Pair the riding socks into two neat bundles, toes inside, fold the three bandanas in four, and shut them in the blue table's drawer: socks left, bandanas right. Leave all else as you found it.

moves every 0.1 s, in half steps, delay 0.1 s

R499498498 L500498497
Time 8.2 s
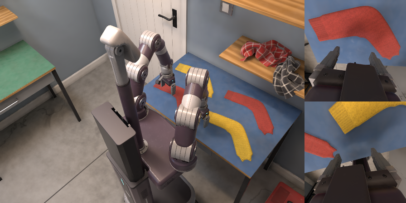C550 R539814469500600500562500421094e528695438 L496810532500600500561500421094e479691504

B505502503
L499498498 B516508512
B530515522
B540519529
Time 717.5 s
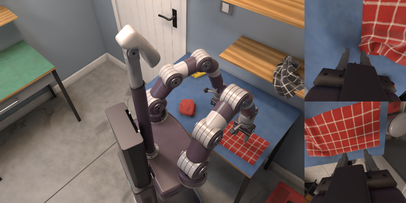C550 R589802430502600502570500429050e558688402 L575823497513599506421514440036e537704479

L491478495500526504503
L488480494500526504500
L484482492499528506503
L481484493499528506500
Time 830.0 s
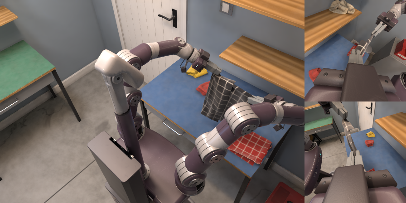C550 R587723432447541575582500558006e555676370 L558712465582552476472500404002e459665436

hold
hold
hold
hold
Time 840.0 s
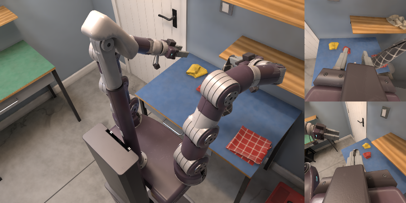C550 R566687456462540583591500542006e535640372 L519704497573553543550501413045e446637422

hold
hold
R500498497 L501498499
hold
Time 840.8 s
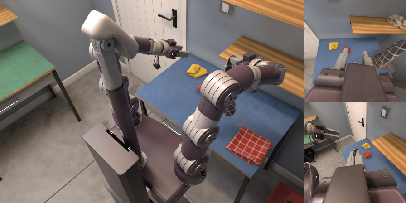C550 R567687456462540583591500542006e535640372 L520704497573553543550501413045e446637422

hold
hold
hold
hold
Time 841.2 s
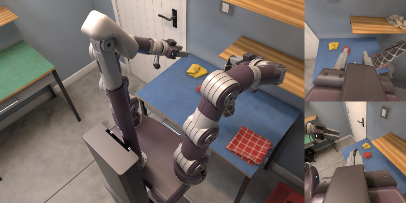C550 R567687456462540583591500542006e535640372 L520704497573553543550501413045e446637422

hold
hold
hold
hold
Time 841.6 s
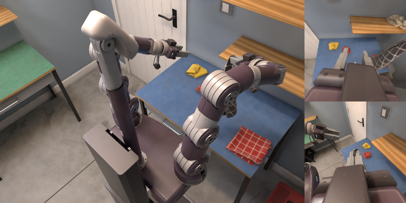C550 R567687456462540583591500542006e535640372 L520704497573553543550501413045e446637422

hold
hold
hold
hold
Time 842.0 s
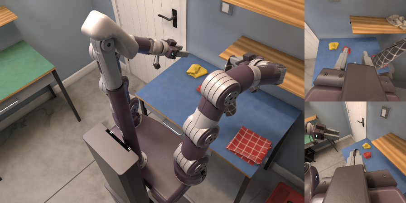C550 R567687456462540583591500542006e535640372 L520704497573553543550501413045e446637422

hold
hold
hold
hold
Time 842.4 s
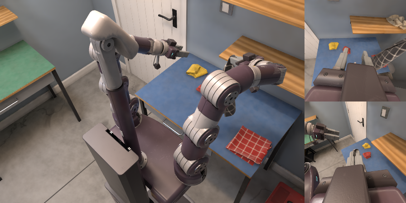C550 R567687456462540583591500542006e535640372 L520704497573553543550501413045e446637422

hold
hold
L497504500499498501500
L491512505498496507500
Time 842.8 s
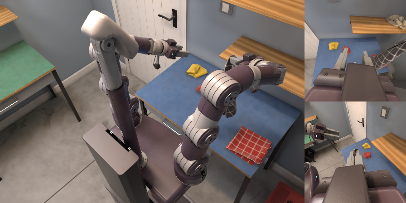C550 R567687456462540583591500542006e535640372 L520705497573553543550501414045e446637423

L487520512497494511500
L479528522496490517500
L472536528498488521500
L466540537500484524500
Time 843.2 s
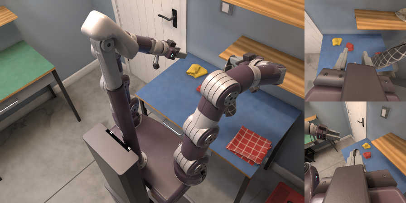C550 R567687456462540583591500542006e535640372 L515711501563563546555505417045e448637426

L459540548503480524500
L456534559507478526500
L454526569513476526500
L458514579522476524500
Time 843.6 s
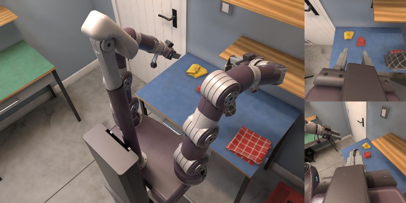C550 R567687456462540583591500541006e535640372 L506718514543570557565520427045e453637433

L466500588529476517500e528508542
L480484594536480510500e529510547
L504468594544488501500e532512550
L527458586546498491500
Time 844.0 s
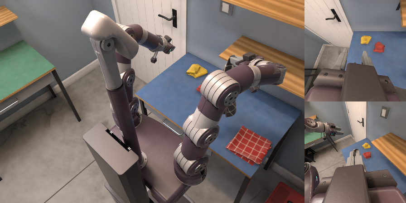C550 R567687456462540583591500541006e535640372 L502716534528556578572541444045e459639444

L555448572546510480500
L581444551544522471500
L605448524537536461500
L623460496526550457500
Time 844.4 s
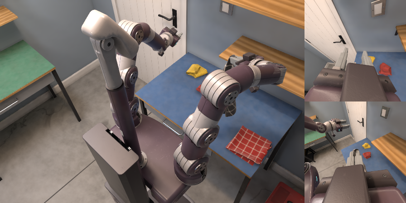C550 R567687456462540583591500541006e535640372 L519706547548523585573543447045e466644455

L632482472517562463500
L631504451509572471500
L622530435502578482500
L604554427499578493500
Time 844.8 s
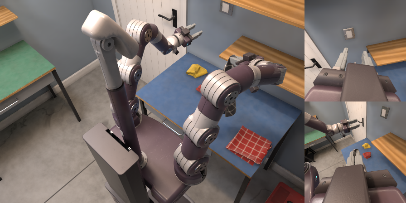C550 R567687456462540583591500541006e535640372 L547706538585505552547534419045e473654468

L582574420497576500500
L559588414494574505500
L534596410491572511500
L511600411487568515500
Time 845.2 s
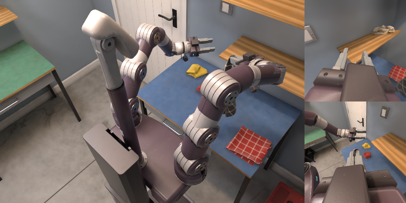C550 R567687456462540583591500541006e535640372 L562725521600510500497530405045e481668481

L491600416485562519500
L477596421486556521500
L467590430488548522500
L462582440488542522500
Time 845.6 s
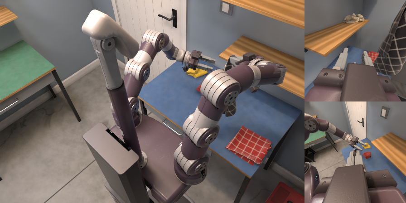C550 R567687456462540583591500541006e535640372 L558746505589522460456517412045e484682488

L460570450489538521500
L462558459492532518500
L467544470495524515500
L476530479497516511500
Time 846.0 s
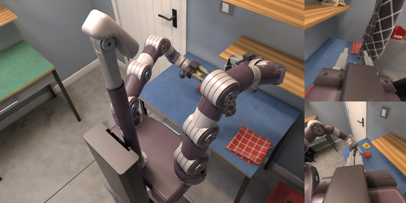C550 R567687456462540583591500542006e535640372 L551758497575529440437504423045e485689491

L484518485498510507500
hold
L497500497499502501500
hold
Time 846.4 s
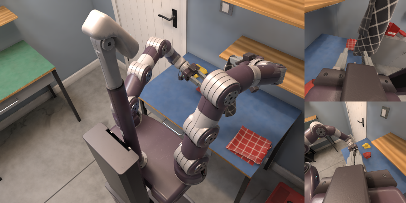C550 R567687456462540583591500542006e535640372 L548762495569531435432500427045e486693492

hold
L499496490501492499500
L500494479501484499503
L497492467500476500500
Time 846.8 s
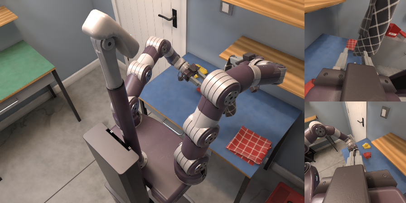C550 R567687456462540583591500542006e535640372 L548762493573530439436500423048e485690491

L496490463499470499494
L496488460499468499500
L496490460500468500500
L495490462501470499500
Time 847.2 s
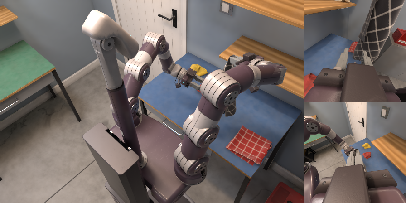C550 R567687456462540583591500542006e535640372 L548760484586529458456500410042e484680485

L495490462500470497500
L495490462499468499500
L492492461500468500497
L492492464500472500507
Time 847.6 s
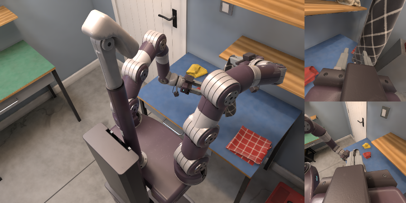C550 R567687456462540583591500542006e535640372 L547758476594528480479501402042e486674478

L494492470499474499500
L495494477500480497500
L497496484501488499500
L498496491500494500500
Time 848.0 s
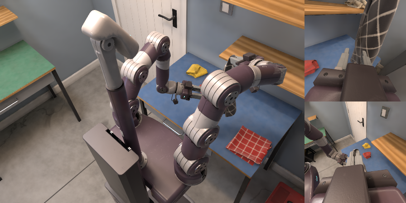C550 R567687456462540583591500542006e535640372 L546757471596528495494501400039e489673473

hold
hold
hold
L508498500500498497497
L518500502500494497494
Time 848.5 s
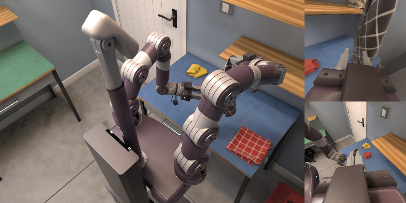C550 R567687456462540583591500542006e535640372 L547757471596527495495500400039e490673472

L527500503500492497500
L535500503499492496500
L537502502499494496500
L535504500
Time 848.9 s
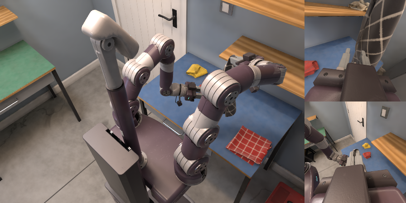C550 R567687456462540583591500541006e535640372 L554757472597525500500500400033e495675469

L533506500
L528508499
L521504500
L513502499
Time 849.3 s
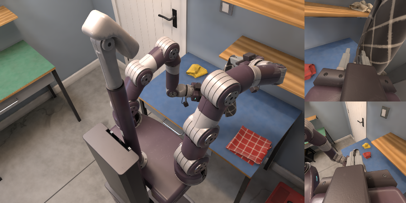C550 R567687456462540583591500542006e535640372 L561759472597524501501500400033e499677467

L504500499
hold
L499498499
hold
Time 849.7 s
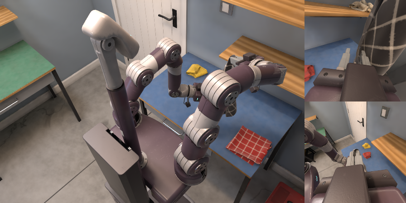C550 R567687456462540583591500542006e535640372 L562759472597524501501500400033e500677466

hold
hold
hold
hold
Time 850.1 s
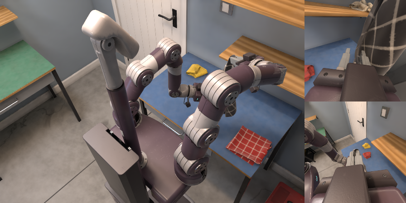C550 R567687456462540583591500542006e535640372 L562759472597524501501500400033e500677466

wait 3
L506498500500500500497
L511496501500500500489
L508496500
hold
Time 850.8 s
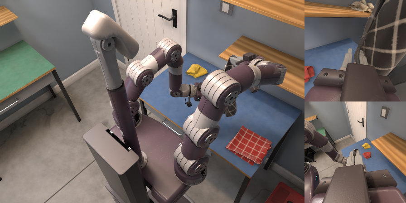C550 R567687456462540583591500542006e535640372 L564759473597524501501500400022e500677466

hold
L496498498500500500490
hold
L499498499
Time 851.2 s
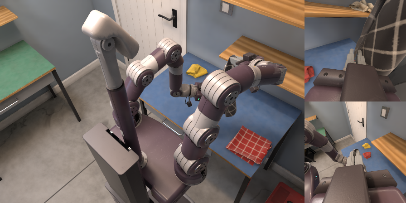C550 R567687456462540583591500542006e535640372 L564759472597524501501500400012e500677466

L499498499501500499494
L499500499501500499494
L499500499500500500495
hold
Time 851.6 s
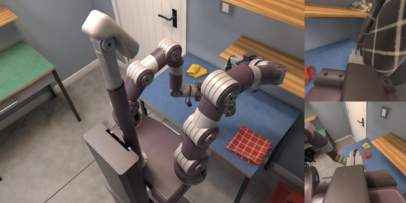C550 R567687456462540583591500542006e535640372 L564759472597524501501500400002e501677466

hold
hold
hold
L497498500
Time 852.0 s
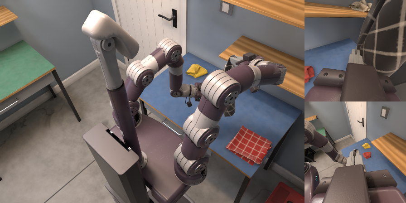C550 R567687456462540583591500542006e535640372 L564759472597524501501500400002e501677466

hold
hold
L497498500
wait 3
R500502497500498497500 L490496504504502502500
R502506496500498492500 L480494510511504503500
R503510494501498489500 L471492518518508508500
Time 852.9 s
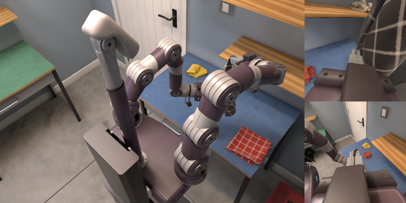C550 R567688456462541583591499542006e535640372 L563759473597525501500502400002e499676467

R503514494499498487500 L466490522521510511500
R506520495498498486500 L465488527522512510500
R507524496499498484500 L466486528522512510500
R509528498499496484500 L468484527522510510500
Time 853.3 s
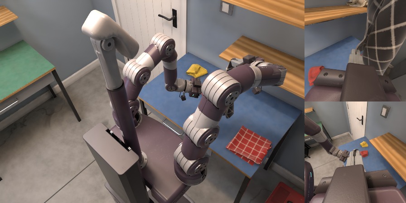C550 R569691455465545582589490544006e536640372 L556757479595532498492518402002e490670470

R507528499499496484500 L468484527524510511500
R508530500499498484500 L468484527524512511500
R508532500498498486500 L468482527522512510500
R508534500498498486500 L467482530522510510500
